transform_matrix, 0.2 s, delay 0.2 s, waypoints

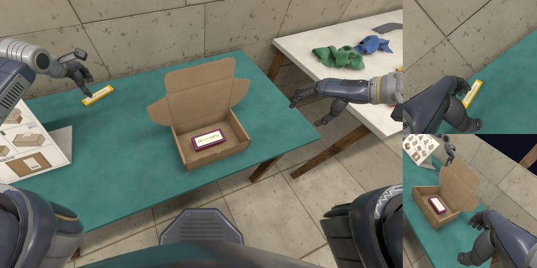R 402 -303 1002, 6 18 -98, 69 70 17, 68, tips 15 5 124, 21 88 126, 4 88 125, -12 89 122, -27 91 109. L 593 437 930, 5 -5 -100, -95 -32 -3, 70, tips 15 -5 124, 21 -89 125, 4 -89 125, -13 -89 122, -27 -90 109. Base. Head 0 58. Camera 102 0 1367, 53 0 -85, 0 -100 0
right matrix: -0.719 0.692 0.059 0.402 0.690 0.702 0.177 -0.303 0.081 0.168 -0.982 1.002; gripper: 0.068; thumb: 0.015 0.005 0.124; index: 0.021 0.088 0.126; middle: 0.004 0.088 0.125; ring: -0.012 0.089 0.122; little: -0.027 0.091 0.109
left matrix: 0.317 -0.947 0.050 0.593 -0.946 -0.319 -0.050 0.437 0.063 -0.031 -0.997 0.930; gripper: 0.070; thumb: 0.015 -0.005 0.124; index: 0.021 -0.089 0.125; middle: 0.004 -0.089 0.125; ring: -0.013 -0.089 0.122; little: -0.027 -0.090 0.109
base: 0.000 0.000 0.000
head: 0.000 1.011

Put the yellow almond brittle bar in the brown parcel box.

right matrix: -0.720 0.691 0.062 0.403 0.689 0.702 0.180 -0.303 0.081 0.172 -0.982 1.001; gripper: 0.069; index: 0.021 0.089 0.126; ring: -0.012 0.090 0.122; little: -0.027 0.091 0.108
left matrix: 0.592 -0.806 0.023 0.648 -0.806 -0.592 -0.015 0.475 0.026 -0.010 -1.000 0.909; thumb: 0.015 -0.004 0.124; middle: 0.004 -0.088 0.125; little: -0.028 -0.091 0.108
base: 0.000 0.000 -0.001
head: -0.002 1.010
